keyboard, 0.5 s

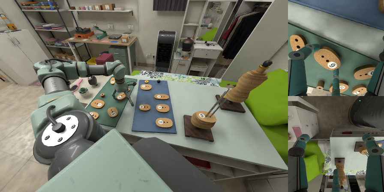R 570 115 -10, 0 100 0, -73 0 68, 142, tips 0 -82 147, 71 41 147, -71 41 147. L -152 515 495, -1 100 2, 66 2 -75, 130, tips 0 112 126, 46 -27 146, -46 -27 147. Base. Head 43 45. Camera 547, 0 71 71, 100 0 0

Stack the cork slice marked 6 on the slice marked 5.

L> d57 r93 s30 e6 x15
